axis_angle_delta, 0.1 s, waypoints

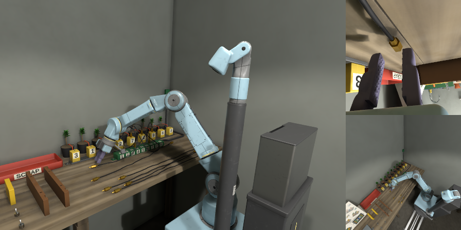R 571 305 38, 6 49 -87, -99 12 0, 24. Base. Camera -342 725 510, 68 -69 -23, -70 -71 5

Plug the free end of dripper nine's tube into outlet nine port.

position: 0.4 1.4 -1.5; rotation: 0.05 -0.76 0.64 0.5
base: 0.0 0.0 0.0
